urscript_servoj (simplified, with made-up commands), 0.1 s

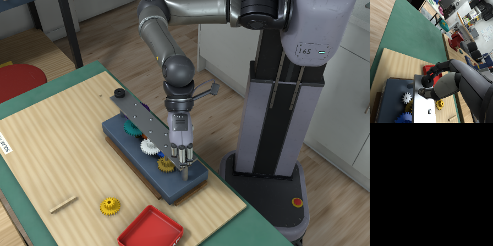R joints 147 97 37 120 -106 -62 21, 445 -316 1009, -2 0 -100, 99 13 -2, 36, tips 13 15 105, 20 63 106, 5 63 105, -8 34 55. Torso joints 814. Base. Camera 1004 -264 1730, -67 -6 -74, -10 99 1
servoj([2.5644, 1.6962, 0.6390, 2.0932, -1.8441, -1.0792, 0.3591])
rq_move(142)
set_thumb([0.013, 0.015, 0.105])
set_index([0.020, 0.063, 0.106])
set_middle([0.005, 0.063, 0.105])
set_ring([-0.008, 0.034, 0.055])
set_torso([0.814])
set_base([0.000, 0.000, 0.0000])

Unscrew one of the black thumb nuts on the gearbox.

servoj([2.5187, 1.5162, 0.6050, 2.1966, -2.1490, -1.2800, 1.2261])
rq_move(141)
set_index([0.020, 0.063, 0.105])
set_base([0.000, 0.000, -0.0005])
